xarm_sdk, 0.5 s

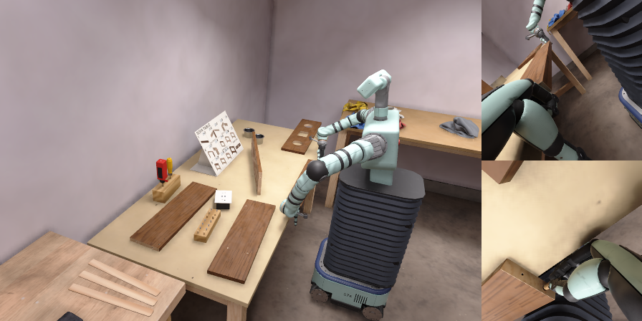R 361 -317 735, -5 98 -20, -24 -21 -95, 0, tips 14 35 103, 18 45 105, 3 44 105. L 353 281 681, -11 -27 -96, -13 96 -25, 35, tips 13 14 102, 17 -35 54, 5 -33 55. Base. Camera 117 1752 1787, 32 -82 -47, -92 -38 4
right.set_servo_cartesian([360.7, -316.8, 734.5, -102.0, 14.4, -0.1])
right.set_gripper_position(0)
right.move_thumb(13.7, 35.4, 103.2)
right.move_index(18.3, 44.7, 104.8)
right.move_middle(3.2, 44.4, 105.3)
left.set_servo_cartesian([353.3, 281.2, 680.6, -165.1, -8.1, -174.5])
left.set_gripper_position(374)
left.move_thumb(13.1, 14.1, 101.9)
left.move_index(16.9, -34.8, 54.0)
left.move_middle(4.5, -33.1, 54.8)
base.move(0.0, 0.0, 0.0)

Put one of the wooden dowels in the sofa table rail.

right.set_servo_cartesian([361.4, -312.0, 733.8, -102.1, 14.4, -0.1])
right.move_thumb(13.4, 41.8, 100.7)
right.move_index(17.6, 40.3, 103.2)
right.move_middle(3.7, 40.5, 103.5)
left.set_servo_cartesian([353.2, 280.9, 680.6, -165.2, -8.1, -174.6])
left.set_gripper_position(382)
left.move_thumb(13.0, 13.7, 102.3)
left.move_index(17.1, -34.6, 53.1)
left.move_middle(4.6, -34.4, 52.5)
